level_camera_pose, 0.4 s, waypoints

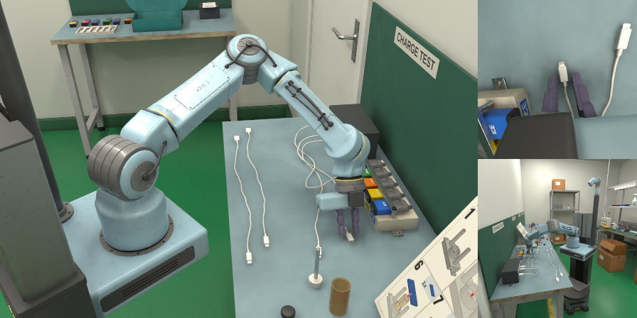R 241 703 785, 7 89 -45, -99 1 -14, 21. Base. Camera 1525, -2 54 84, 100 3 0
R560676446507589455401501486021 B500500500

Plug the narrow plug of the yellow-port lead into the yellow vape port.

R560677446507589455401501486021
